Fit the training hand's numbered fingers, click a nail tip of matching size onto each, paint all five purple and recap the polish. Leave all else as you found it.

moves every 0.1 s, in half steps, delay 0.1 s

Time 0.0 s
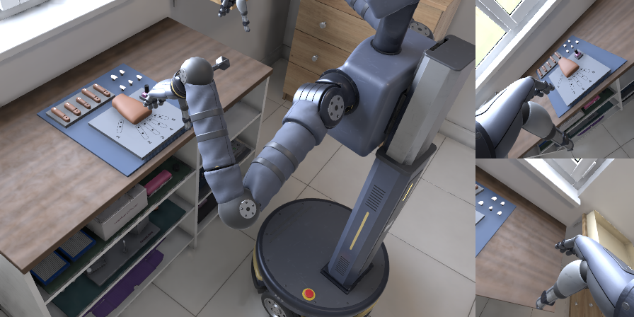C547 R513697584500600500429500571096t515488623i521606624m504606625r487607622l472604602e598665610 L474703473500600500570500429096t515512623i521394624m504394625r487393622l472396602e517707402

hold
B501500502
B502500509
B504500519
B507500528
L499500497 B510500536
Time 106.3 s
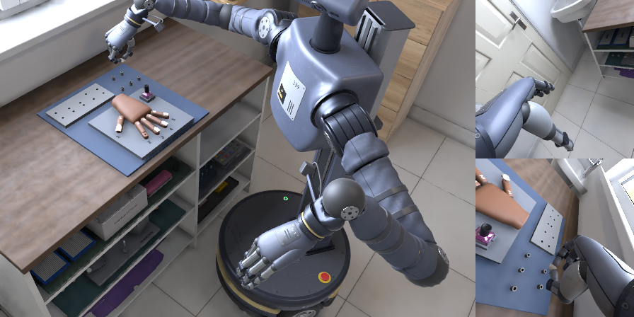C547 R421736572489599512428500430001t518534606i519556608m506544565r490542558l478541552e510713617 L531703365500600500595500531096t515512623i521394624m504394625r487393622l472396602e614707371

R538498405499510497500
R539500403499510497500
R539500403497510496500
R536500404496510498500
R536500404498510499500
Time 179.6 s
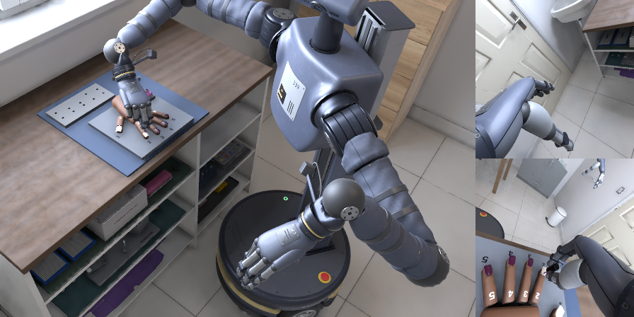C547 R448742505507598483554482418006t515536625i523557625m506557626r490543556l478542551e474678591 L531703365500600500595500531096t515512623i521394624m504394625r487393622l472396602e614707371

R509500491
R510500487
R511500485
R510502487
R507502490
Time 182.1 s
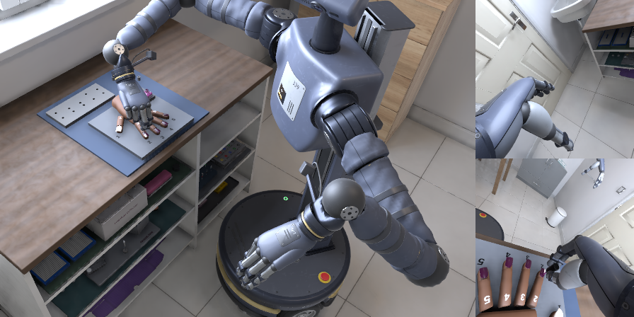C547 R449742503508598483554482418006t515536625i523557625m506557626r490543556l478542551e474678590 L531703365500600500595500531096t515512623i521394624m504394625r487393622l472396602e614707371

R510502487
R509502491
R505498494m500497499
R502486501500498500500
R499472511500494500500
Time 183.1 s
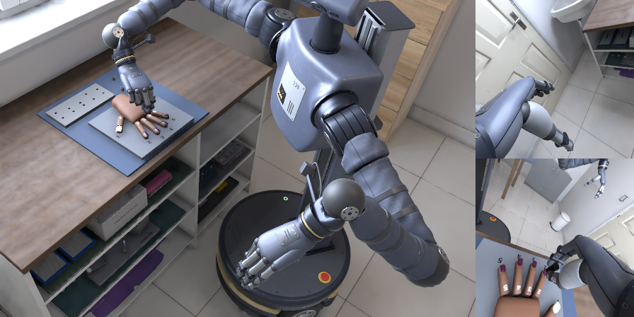C547 R449733515509598484560482422006t514536625i523557625m506557626r490543556l478542551e477675595 L531703365500600500595500531096t515512623i521394624m504394625r487393622l472396602e614707371

R485502597500490500500t501514495i499492497m500495498
R485502597500488500500t502515495e524502529
R485502597501488498500i498492497e522498524
R487504593501492498500m500494498e516500518
R489508581502494501500
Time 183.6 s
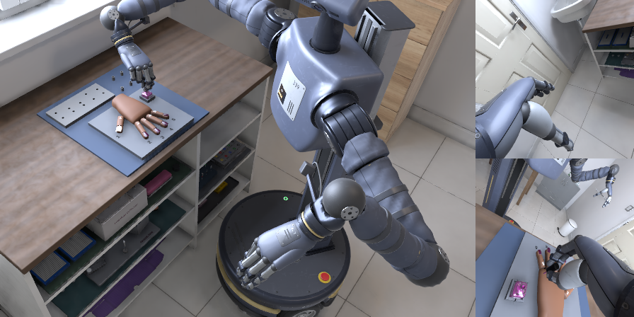C547 R445734542511598484567481428005t514537624i524557625m506557626r490543556l478542551e484677604 L531703365500600500595500531096t515512623i521394624m504394625r487393622l472396602e614707371

R492508549502494501500
R497508516
Rt502512496i498493497m499495497
Rt502509497i498494498m500496498
hold
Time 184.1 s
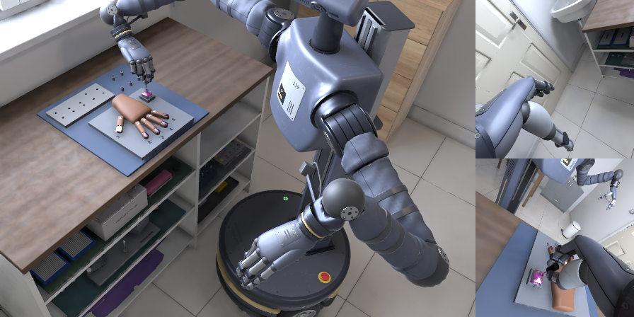C547 R444735551511598485569481431005t515536625i524557625m506557626r490543556l478542551e486678606 L531703365500600500595500531096t515512623i521394624m504394625r487393622l472396602e614707371

Rt501510497
R500502500m500497499
R500508500498500499500
R500516500496500500500
R500522500496500500500
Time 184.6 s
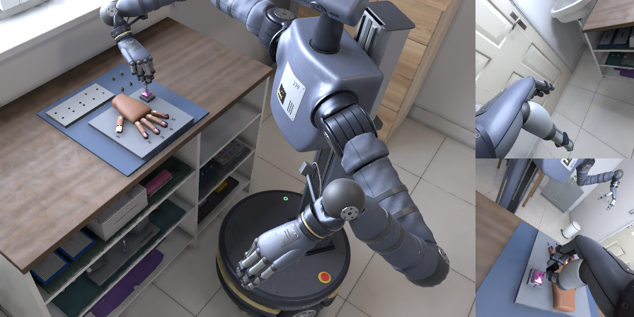C547 R444737550512598484569481431006t515536625i524557625m507557626r490543556l478542551e486678606 L531703365500600500595500531096t515512623i521394624m504394625r487393622l472396602e614707371

R500526500
R500524500
R500522500
hold
R500504500
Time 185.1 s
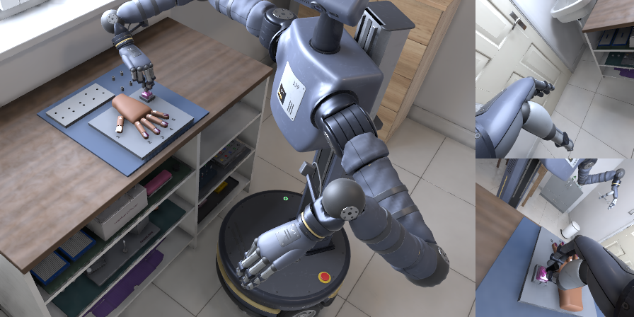C547 R444743550512598483569479431006t515536625i524557625m507557626r490543556l478542551e485680606 L531703365500600500595500531096t515512623i521394624m504394625r487393622l472396602e614707371

hold
R500498500
R500490500
R500482500
R502476501
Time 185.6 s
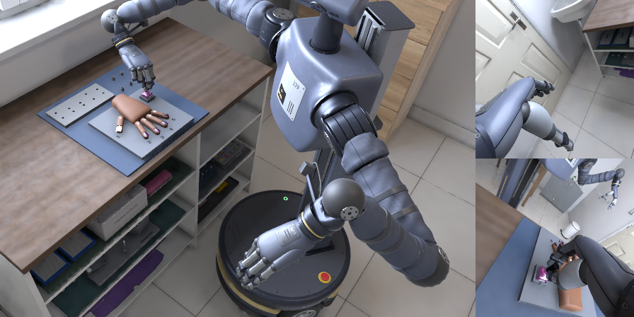C547 R444742550512598483569480431006t515536625i524557625m507557626r490543556l478542551e486680606 L531703365500600500595500531096t515512623i521394624m504394625r487393622l472396602e614707371

R502474501
R500476500
R499480497500502500500
R495484487500508500500
R489488473500518500500
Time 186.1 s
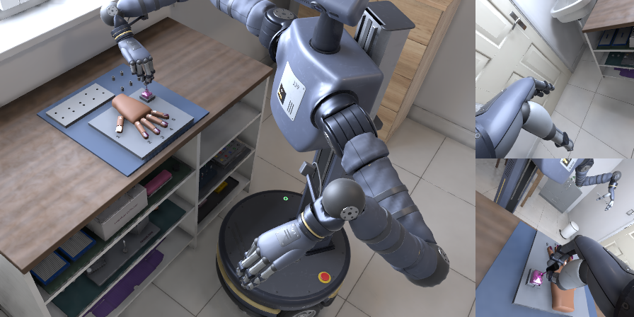C547 R444736550511598483569480430006t515536625i524557625m507557626r490543556l478542551e486679607 L531703365500600500595500531096t515512623i521394624m504394625r487393622l472396602e614707371

R478492448500530500500e494490493
R471494426500540500500
R468496414500544500500t502511497m499496498
R466498409500546500500t502512496i499493497m499495497
R466500409498548499500t502513496i499492497m500494498
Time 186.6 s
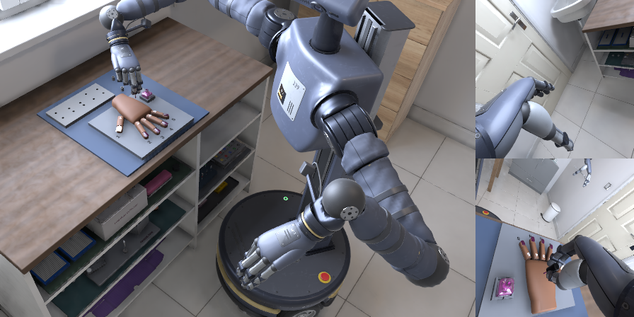C547 R436734532505598480542480412006t515536625i524557625m506557626r490543556l478542551e484677604 L531703365500600500595500531096t515512623i521394624m504394625r487393622l472396602e614707371

R466502409498548499500t502514496e485486480
R468510417499542502500i498492497
R472520427499532502500t502514495m499494497
R485526457499522502500
R495524487499514502500
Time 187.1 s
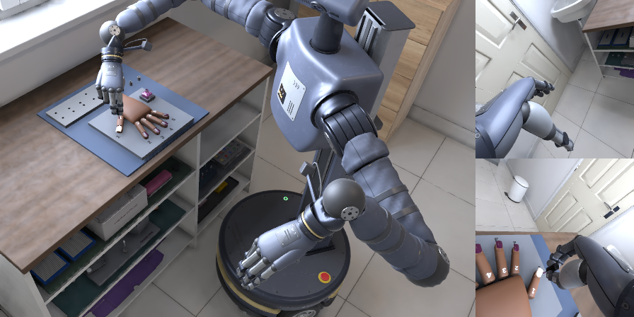C547 R428737510499598479507480402005t515537625i524557625m506556626r490543556l478542551e479676597 L531703365500600500595500531096t515512623i521394624m504394625r487393622l472396602e614707371

R500514500t501512496i498493497m500496498
Rt501509498i498494498m500497499
Rt501509497
Rt501510497
hold
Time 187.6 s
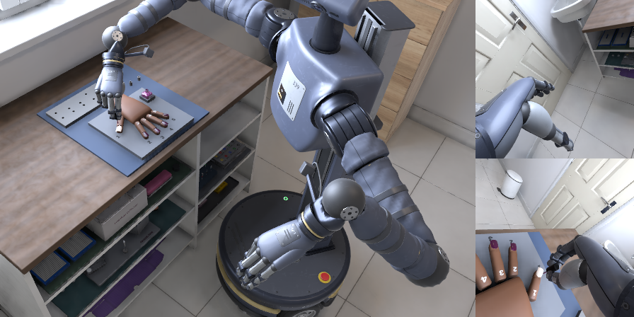C547 R427739510497598479503479402006t515536625i523557625m506557626r490543556l478542551e478677597 L531703365500600500595500531096t515512623i521394624m504394625r487393622l472396602e614707371

R502500501
R506510501502500501500
R509518500503500504500
R507516499
R502508501
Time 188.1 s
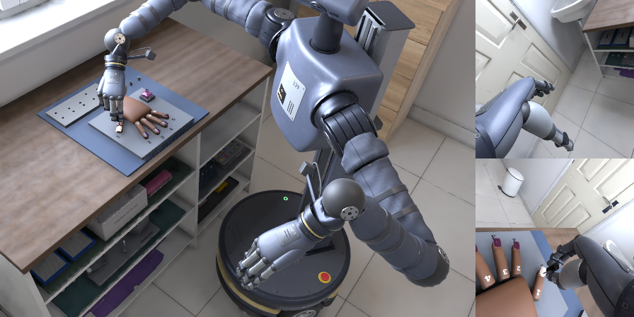C547 R429742510495598480503480402006t515536625i523557625m506557626r490543556l478542551e479677598 L531703365500600500595500531096t515512623i521394624m504394625r487393622l472396602e614707371

R501504503
R500502504
R500500500
R501500494
R499500488
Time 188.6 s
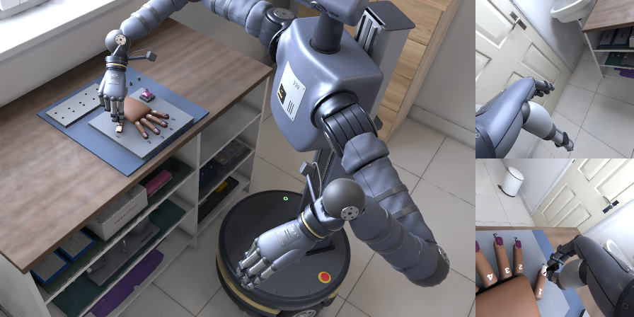C547 R429742510495598480503480402006t515536625i523557625m506557626r490543556l478542551e479678598 L531703365500600500595500531096t515512623i521394624m504394625r487393622l472396602e614707371

R500498487
R501500485
R499500484
R498502486
R500502487
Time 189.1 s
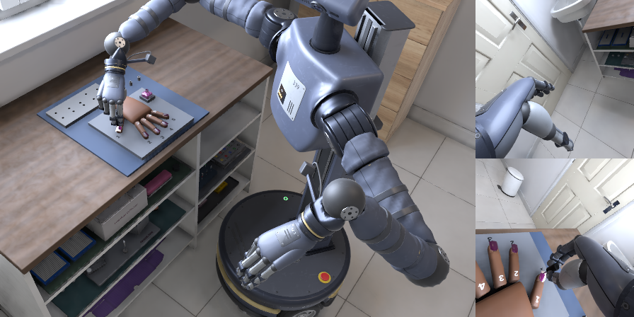C547 R428742506495598480504481402006t515536625i523557625m506557626r490543556l478542551e477678596 L531703365500600500595500531096t515512623i521394624m504394625r487393622l472396602e614707371

R501502489
R501500494
R497492505e500492500
R496482518e506484507
R496482527e509490513
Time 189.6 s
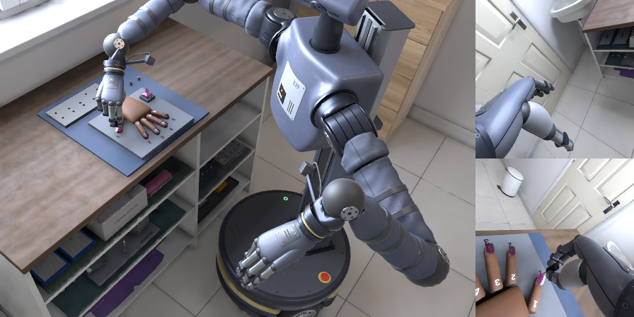C547 R428741505495598480504481402006t515536625i523557625m506557626r490543556l478542551e476677594 L531703365500600500595500531096t515512623i521394624m504394625r487393622l472396602e614707371

R497488530e510502516
R496494518
hold
hold
hold
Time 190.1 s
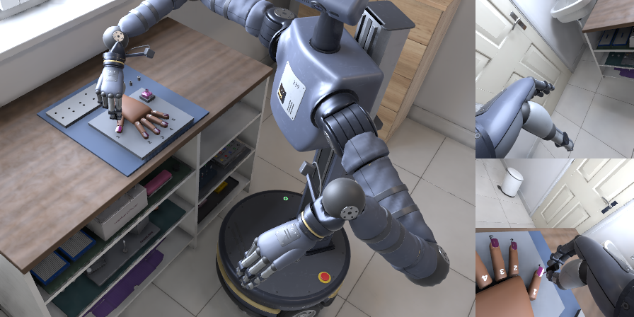C547 R427739510495598480503480402006t515536625i523557625m506557626r490543556l478542551e479676597 L531703365500600500595500531096t515512623i521394624m504394625r487393622l472396602e614707371

R502508501
R502516501497500501500
R502516501
R500510500497500501500
R501504503
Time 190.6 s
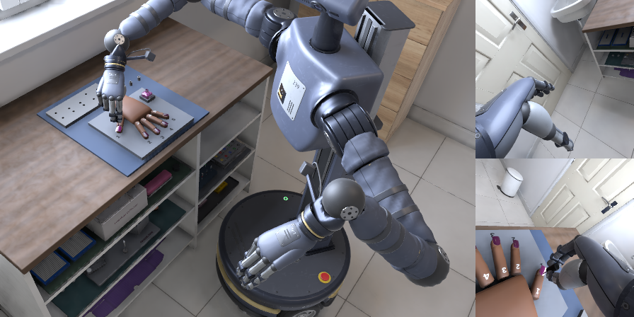C547 R428742510495598479504479402006t515536625i523557625m506557626r490543556l478542551e479678598 L531703365500600500595500531096t515512623i521394624m504394625r487393622l472396602e614707371

hold
R500500500t500509497m500496498
R499500493
R499500488
R500498487
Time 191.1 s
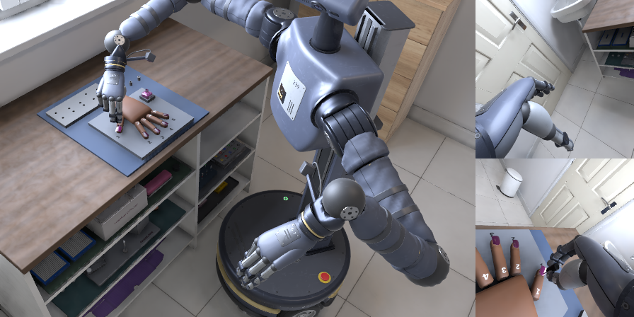C547 R427742509495598478504479402006t514536625i523557625m506556626r490543556l478542551e479678598 L531703365500600500595500531096t515512623i521394624m504394625r487393622l472396602e614707371

R500500487
R500500487
R501502485
R501502485
R499502488
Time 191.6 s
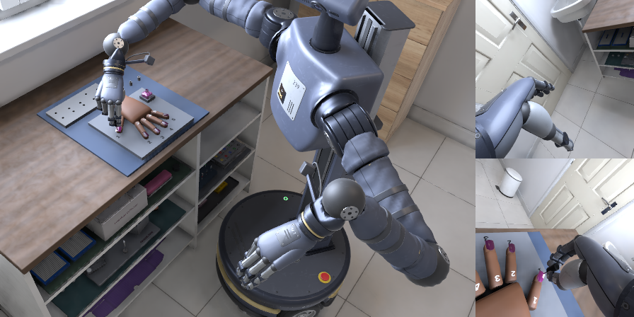C547 R427743505495598478504479402006t514536624i523557625m506556626r490543556l478542551e477678595 L531703365500600500595500531096t515512623i521394624m504394625r487393622l472396602e614707371

R500500496
R499490506
R500482518
R501484525e512490517
R500488529e514488518
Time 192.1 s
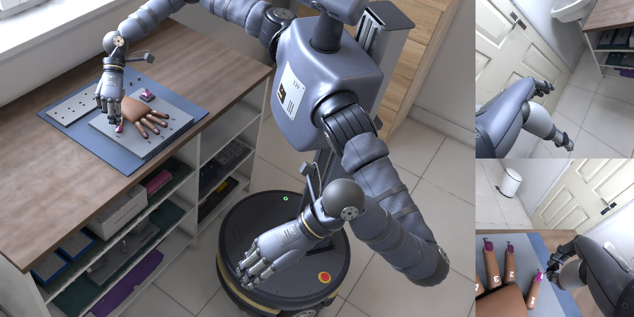C547 R427740507495598478504479402006t514536624i523557625m506556626r490543556l478542551e477678596 L531703365500600500595500531096t515512623i521394624m504394625r487393622l472396602e614707371

R500492520e508492511
Re503498504
hold
Rt502510497i499494498
R500502500
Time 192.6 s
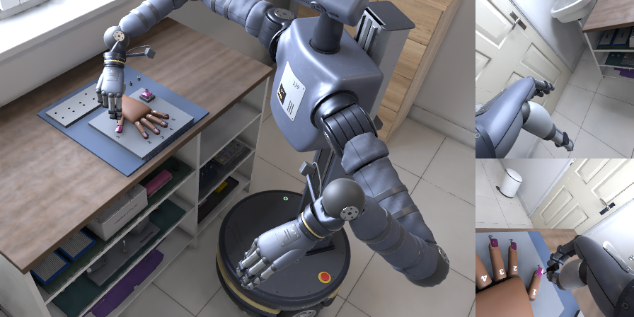C547 R427739510495597478504479402006t514536624i523557625m506556626r490543556l478542551e479676598 L531703365500600500595500531096t515512623i521394624m504394625r487393622l472396602e614707371

R501510498501500498500
R501518498502500496500
R501516498502500496500
R500510500
R501504503
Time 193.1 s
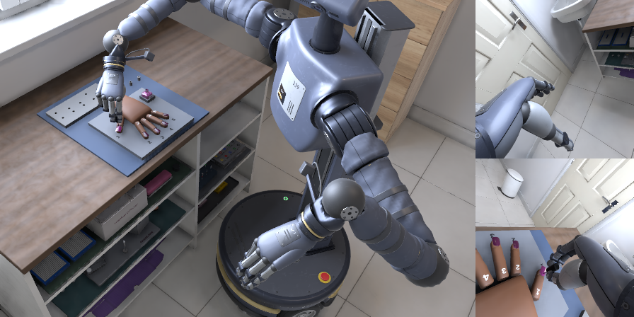C547 R428742509497598479503480402006t514536625i524557625m506556626r490543556l478542551e478677597 L531703365500600500595500531096t515512623i521394624m504394625r487393622l472396602e614707371

R500502504
R500502500
R498502495
R499500488t501511497m500495498
R500500487t501513496i499493497
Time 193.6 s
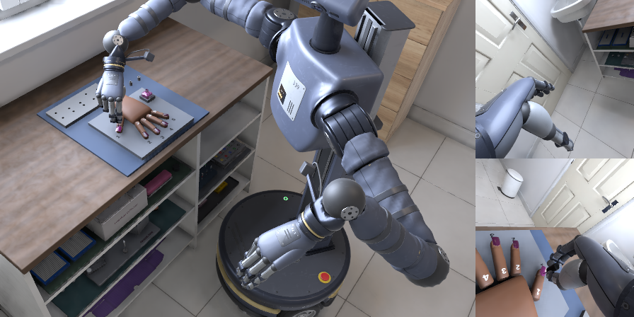C547 R427742509497598479503479402005t514536624i524557625m506556626r490543556l478542551e478678597 L531703365500600500595500531096t515512623i521394624m504394625r487393622l472396602e614707371

R499502484t502514496i498492497m500494497
R499502484
R501504485
R500504487
R499502488
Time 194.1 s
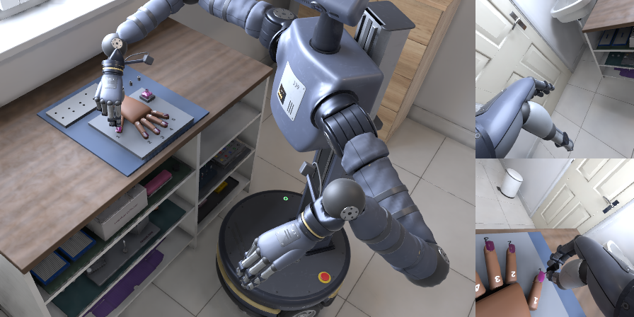C547 R427743505497598480503480402005t514536625i523557625m506556625r490543556l478542551e476678594 L531703365500600500595500531096t515512623i521394624m504394625r487393622l472396602e614707371

hold
R499490506
R500482518t501510497i499494498m500497499
R501482525
R502488528
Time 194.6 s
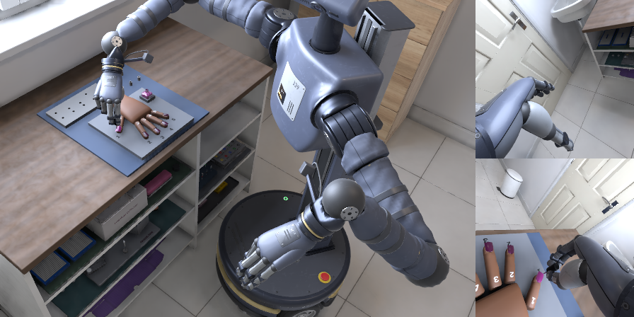C547 R427741506497598479503480402005t514536625i524557625m506556626r490543556l478542551e477677595 L531703365500600500595500531096t515512623i521394624m504394625r487393622l472396602e614707371

R500494518
R499498506
hold
hold
R502492505500488500500
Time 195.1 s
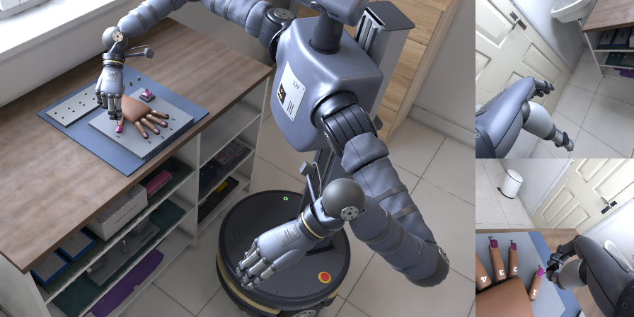C547 R427739510497598479503480402005t514536625i524557625m506556626r490543556l478542551e478677597 L531703365500600500595500531096t515512623i521394624m504394625r487393622l472396602e614707371

R504484511500472500500e491498487
R505482513500456500500e484508477
R507484519500444500500e478518467
R511486532501438498500t501511497i499493498m500495498
R514486544500434500500t501512496i498492497
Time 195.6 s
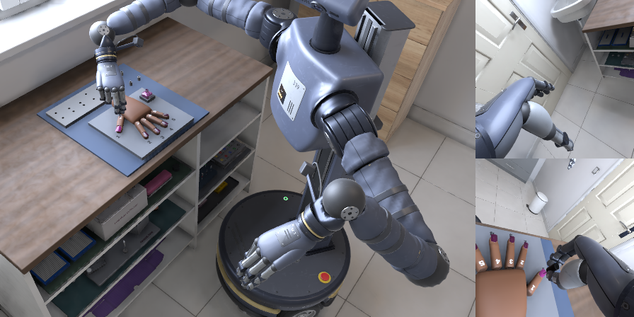C547 R429736514504598479538479410005t514536625i524557625m506556626r490543556l478542551e475679593 L531703365500600500595500531096t515512623i521394624m504394625r487393622l472396602e614707371

R518490551500432500500t501514495m500494497
R520494551503432499500e481494460
R522498552503432499500
R521498554502432501500
R521502554502432501500e491492476
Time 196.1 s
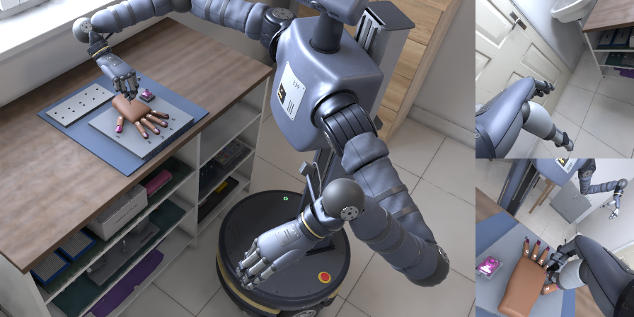C547 R435734528515598486584479451005t514536625i523557625m506556626r490543556l478542551e470680584 L531703365500600500595500531096t515512623i521394624m504394625r487393622l472396602e614707371

R521502554502432501500e493486481
R522500552502432501500e495478487
R522502552504432500500e500456487
R523504550504432502500e499440484
R520504547502434501500e505448494
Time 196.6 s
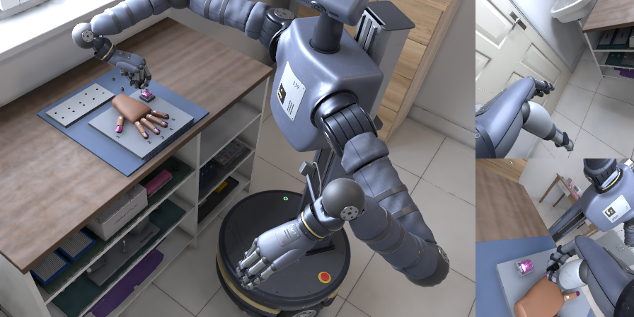C547 R442734544520598499597480517005t514536625i523557625m506556626r490543556l478542551e469671579 L531703365500600500595500531096t515512623i521394624m504394625r487393622l472396602e614707371

R514504535502442501500e504470497
R509506522502454501500e502482496
R505506509500470500500
R502504501500484500500
R500502500502492501500
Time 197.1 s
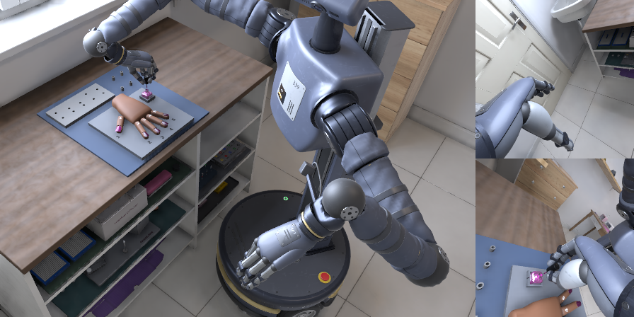C547 R444735549519598506584481550005t514536625i523557625m506556626r490543556l478542551e470666578 L531703365500600500595500531096t515512623i521394624m504394625r487393622l472396602e614707371

hold
R500500500500500500500
hold
R500502500
R500510500
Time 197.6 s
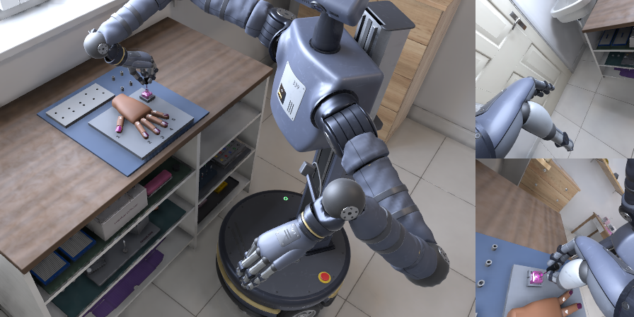C547 R444736549518598507583481552005t514536625i523557625m506556626r490543556l478542551e470666578 L531703365500600500595500531096t515512623i521394624m504394625r487393622l472396602e614707371

R500518500502500501500
R500524500
R499524502
R499524502
R500520500
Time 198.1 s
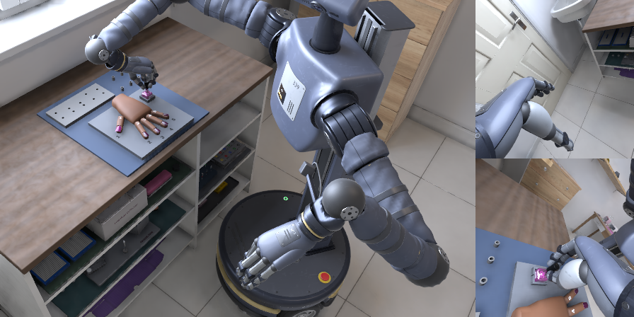C547 R444741550518598508583480552005t514536625i523557625m506556626r490543556l478542551e469669577 L531703365500600500595500531096t515512623i521394624m504394625r487393622l472396602e614707371

R500512500
hold
hold
R500498500
R500490500
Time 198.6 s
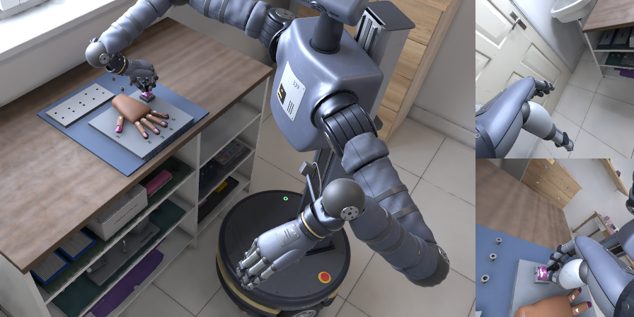C547 R444743550518598508583480552005t514536625i523557625m506556626r490543556l478542551e468670577 L531703365500600500595500531096t515512623i521394624m504394625r487393622l472396602e614707371

R500482500
R502476501e504482502
R502474501
R500476500
R499480497500502500500
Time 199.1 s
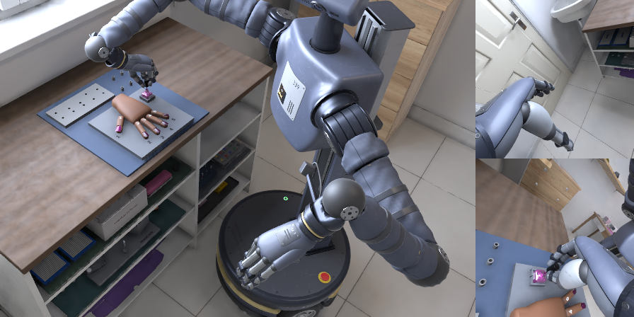C547 R444738550518598508583481552005t514536625i523557625m506556626r490543556l478542551e469667577 L531703365500600500595500531096t515512623i521394624m504394625r487393622l472396602e614707371

R501484489500512500500
R502490477500526500500
R502494463501542498500
R503496451501554498500e496504489
R505496438500562500500e498502495
